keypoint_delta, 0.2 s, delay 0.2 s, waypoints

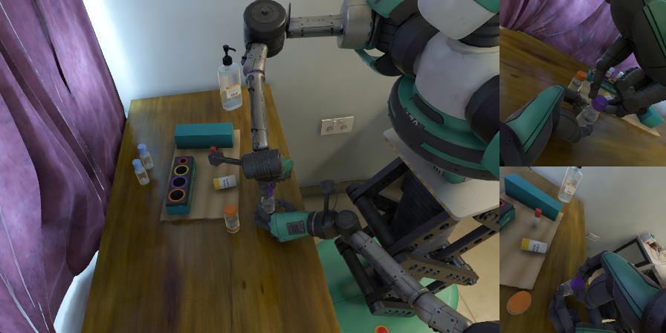R 7 646 553, -1 100 1, 26 -1 96, 20, tips 15 26 125, 24 62 126, 6 61 125, -10 43 56, -22 42 51. L 5 709 545, -39 43 82, 90 -1 43, 27, tips 15 -23 124, 24 -65 125, 5 -65 125, -10 -43 56, -22 -42 51. Base. Camera 1508, -4 72 70, 100 6 0

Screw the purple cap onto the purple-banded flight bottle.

R500507500504501515497501486t502522494i497487496m500492497r500499500l500500501 L500500500487499495513499507t503469490i498516495m500514494r500500500l500500500 B500500500
